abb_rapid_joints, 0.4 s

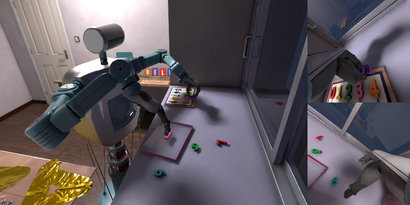R joints 97 52 -62 117 -108 98 -122, 471 -227 246, 0 0 -100, 100 0 0, 96, tips 15 -12 123, 21 106 124, 4 106 125. L joints 116 89 -119 134 48 -81 88, 390 416 66, 0 0 -100, -79 -61 0, 23, tips 15 -25 124, 21 -61 125, 4 -66 125. Torso joints 380. Base. Camera 774 -679 622, -48 75 -46, 86 51 -7
T_ROB_R: MoveAbsJ [97.3,52.2,-62.5,116.8,-108.2,98.4,-121.7], vmax, fine, tool0;
T_ROB_R: g_MoveTo 96.0;
T_ROB_R: Set_thumb [15.0,-12.0,123.1];
T_ROB_R: Set_index [21.2,105.6,124.3];
T_ROB_R: Set_middle [4.0,106.3,125.3];
T_ROB_L: MoveAbsJ [116.3,88.7,-119.0,133.9,48.4,-81.2,87.6], vmax, fine, tool0;
T_ROB_L: g_MoveTo 23.3;
T_ROB_L: Set_thumb [15.1,-25.0,124.2];
T_ROB_L: Set_index [21.3,-61.0,125.0];
T_ROB_L: Set_middle [3.6,-65.5,125.4];
Set_torso [379.9];
Set_base [0.0,0.0,0.0];

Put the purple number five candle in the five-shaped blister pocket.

T_ROB_R: MoveAbsJ [97.4,52.2,-62.5,116.8,-108.3,98.4,-121.7], vmax, fine, tool0;
T_ROB_L: MoveAbsJ [115.3,93.7,-117.3,136.8,48.3,-92.7,98.9], vmax, fine, tool0;
T_ROB_L: g_MoveTo 7.8;
T_ROB_L: Set_thumb [16.0,-33.4,123.3];
T_ROB_L: Set_index [20.4,-55.7,124.3];
T_ROB_L: Set_middle [4.0,-62.0,124.3];
